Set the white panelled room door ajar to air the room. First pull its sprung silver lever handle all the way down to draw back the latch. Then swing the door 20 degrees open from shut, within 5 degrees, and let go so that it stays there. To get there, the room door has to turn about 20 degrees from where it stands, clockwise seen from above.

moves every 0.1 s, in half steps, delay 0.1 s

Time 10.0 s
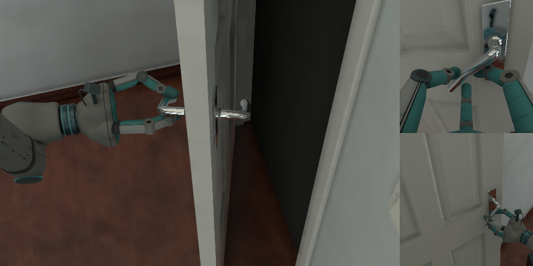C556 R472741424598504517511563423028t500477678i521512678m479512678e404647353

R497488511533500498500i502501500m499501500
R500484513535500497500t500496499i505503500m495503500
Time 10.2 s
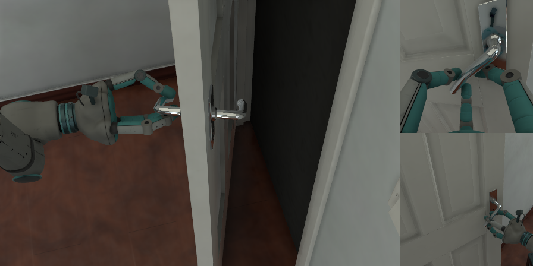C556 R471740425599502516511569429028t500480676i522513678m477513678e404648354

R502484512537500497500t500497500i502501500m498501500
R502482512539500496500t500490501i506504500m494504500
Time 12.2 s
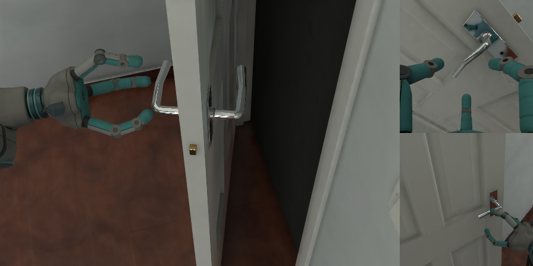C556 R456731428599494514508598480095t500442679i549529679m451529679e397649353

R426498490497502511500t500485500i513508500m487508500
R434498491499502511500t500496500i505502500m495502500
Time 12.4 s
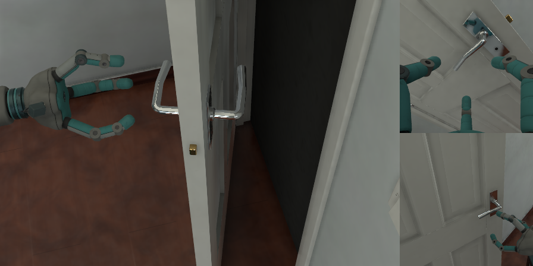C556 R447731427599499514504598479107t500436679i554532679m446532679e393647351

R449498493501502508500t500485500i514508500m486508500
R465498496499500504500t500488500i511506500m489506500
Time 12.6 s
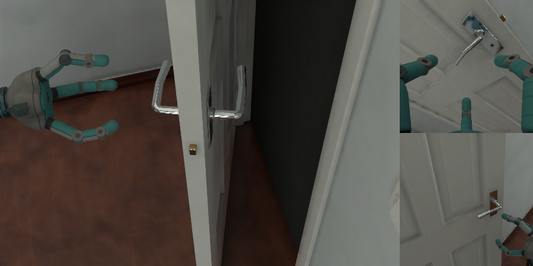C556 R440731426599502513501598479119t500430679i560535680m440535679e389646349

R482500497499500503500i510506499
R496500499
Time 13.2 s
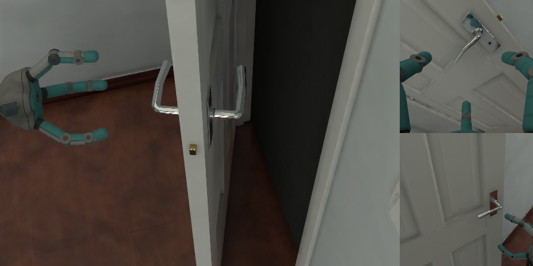C556 R437731425599504513499598479143t500418679i571541679m430540679e387645348

hold
hold
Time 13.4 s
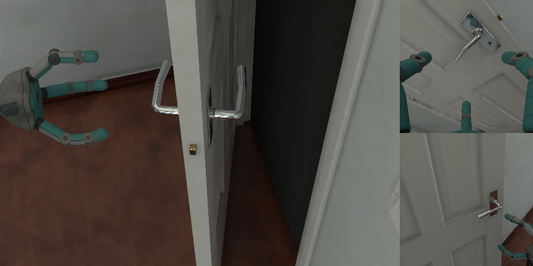C556 R437731425599504513499598479143t500418679i571541679m430540679e387645348

hold
hold
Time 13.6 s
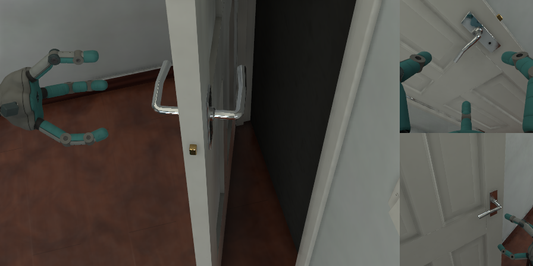C556 R437731425599504513499598479143t500418679i571541679m430540679e387645348

hold
hold
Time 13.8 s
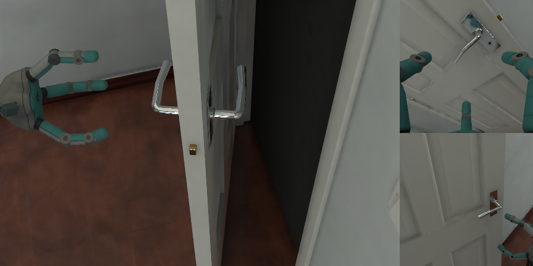C556 R437731425599504513499598479143t500418679i571541679m430540679e387645348

done
